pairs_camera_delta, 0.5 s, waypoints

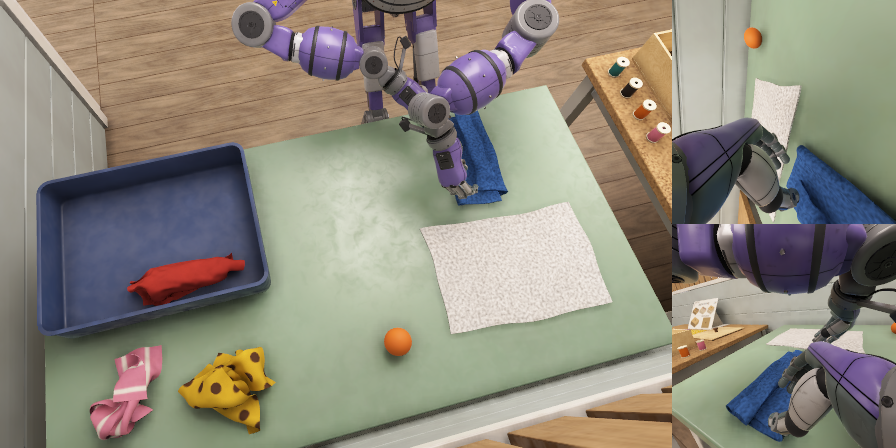R 269 -292 1158, 66 12 74, 40 78 -48, 36, tips 15 21 124, 21 72 125, 4 72 125, -13 73 122. L 310 -112 1087, 66 12 74, 2 -99 14, 36, tips 15 -22 124, 21 -72 125, 4 -72 125, -13 -73 121. Base. Camera 1040, 1 -37 -93

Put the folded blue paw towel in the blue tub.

R: position x=-14 y=-2 z=-4 rotation rx=-1.9 ry=-6.6 rz=+2.1 grip=-1 thumb thumb_x=+0 thumb_y=-1 thumb_z=+0 index index_x=+0 index_y=+1 index_z=+1 middle middle_x=+0 middle_y=+0 middle_z=+1 ring ring_x=+0 ring_y=+0 ring_z=+0 | L: position x=-10 y=+3 z=-5 rotation rx=-0.4 ry=-5.9 rz=+3.7 grip=-1 thumb thumb_x=+0 thumb_y=+0 thumb_z=+0 index index_x=+0 index_y=+0 index_z=+0 middle middle_x=+0 middle_y=+0 middle_z=+0 ring ring_x=+0 ring_y=+0 ring_z=+0 | base forward=+0 left=+0 turn_left=+0.0
